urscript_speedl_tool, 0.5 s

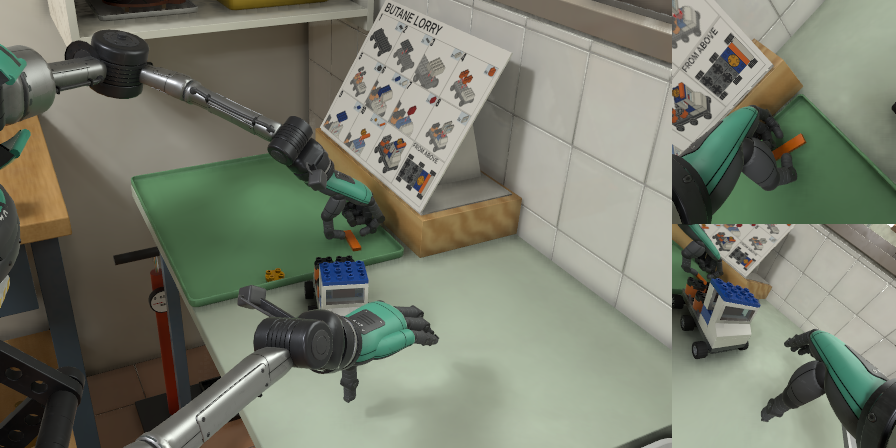R 64 610 726, 21 92 32, 68 -38 63, 96, tips 15 -12 123, 21 106 124, 4 106 125, -13 107 122, -28 104 102. L 36 663 1120, 0 100 1, -96 1 -29, 14, tips 17 -26 106, 17 -68 107, 6 -43 74, -10 -40 66, -22 -39 60. Base. Camera 674, 1 49 87, 100 -1 0

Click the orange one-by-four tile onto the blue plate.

speedl(in_tool([0.000, 0.000, 0.000, 0.00, 0.00, 0.00]), a=5) # right
rq_move(0) # right
set_thumb([0.000, 0.000, 0.000]) # right
set_index([0.000, 0.000, 0.000]) # right
set_middle([0.000, 0.000, 0.000]) # right
set_ring([0.000, 0.000, 0.000]) # right
set_little([0.000, 0.000, 0.000]) # right
speedl(in_tool([0.001, -0.002, 0.015, 0.00, 0.00, 0.00]), a=5) # left
rq_move(237) # left
set_thumb([0.000, -0.011, -0.001]) # left
set_index([0.000, 0.010, 0.000]) # left
set_middle([0.000, 0.000, 0.000]) # left
set_ring([0.000, 0.000, 0.000]) # left
set_little([0.000, 0.000, 0.000]) # left
set_base([0.000, 0.000, 0.000])
